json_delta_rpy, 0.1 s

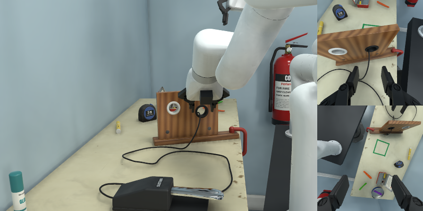R 302 -270 374, 7 23 -97, 88 44 17, 89. L 357 75 142, 22 -66 -72, -95 -32 0, 50. Camera 121 1081 373, 34 -91 -22, -94 -34 -4

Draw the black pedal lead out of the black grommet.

{"right": {"position": {"x": 0.0, "y": 0.1, "z": 0.0}}, "left": {"position": {"x": 1.2, "y": -4.5, "z": -2.1}, "rotation": {"roll": 0.0, "pitch": 0.0, "yaw": 1.5}}}
